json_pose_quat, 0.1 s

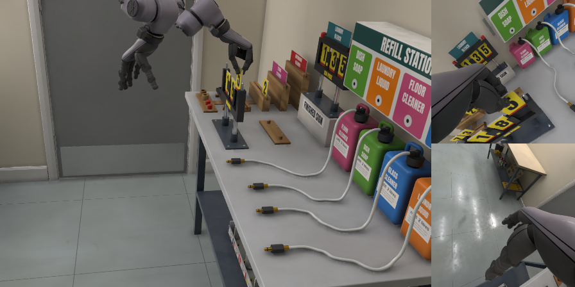R 522 16 1024, 22 9 -97, -74 -63 -23, 96, tips 15 -12 123, 26 105 124, 5 106 125, -16 106 122, -40 102 103. L 440 368 1030, 3 9 -100, -19 -98 -10, 0, tips 15 -39 124, 21 -53 125, 5 -52 125, -12 -43 56, -28 -40 51. Base. Camera 1720 -200 1453, -83 32 -45, 33 94 6
{"right": {"position": [0.522, 0.016, 1.024], "rotation": [0.088, -0.899, 0.421, -0.082], "gripper": 0.096, "thumb": [0.015, -0.012, 0.123], "index": [0.026, 0.105, 0.124], "middle": [0.005, 0.106, 0.125], "ring": [-0.016, 0.106, 0.122], "little": [-0.040, 0.102, 0.103]}, "left": {"position": [0.440, 0.368, 1.030], "rotation": [0.048, -0.994, 0.098, -0.011], "gripper": 0.000, "thumb": [0.015, -0.039, 0.124], "index": [0.021, -0.053, 0.125], "middle": [0.005, -0.052, 0.125], "ring": [-0.012, -0.043, 0.056], "little": [-0.028, -0.040, 0.051]}, "base": [0.000, 0.000, 0.000]}

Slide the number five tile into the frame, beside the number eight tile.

{"left": {"position": [0.440, 0.368, 1.022], "rotation": [0.048, -0.994, 0.099, -0.011], "thumb": [0.018, -0.061, 0.115], "index": [0.020, -0.040, 0.120], "middle": [0.005, -0.044, 0.121], "little": [-0.027, -0.040, 0.051]}}
